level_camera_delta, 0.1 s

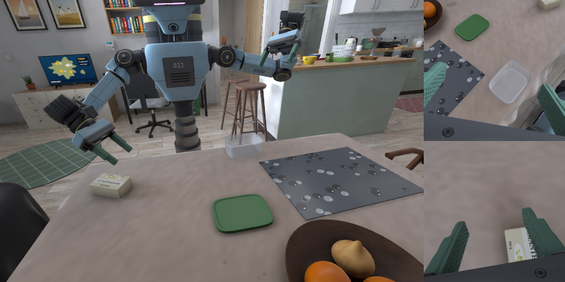R -302 301 517, 72 68 -15, -21 0 -98, 65. L 230 77 768, -47 64 -61, -68 18 71, 110. Camera 421, -2 46 89, 100 5 0

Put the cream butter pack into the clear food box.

R471510493500502501523 L499500500
